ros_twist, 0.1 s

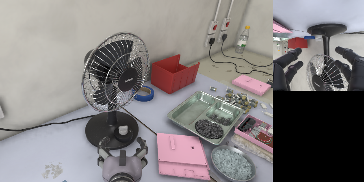R 501 -641 112, -61 -74 -29, 77 -64 0, 77, tips 18 -46 147, 18 47 147, -18 47 147, -18 -47 147. Camera 755 -334 560, -58 -61 -54, -75 66 6

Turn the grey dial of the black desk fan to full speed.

finished: true
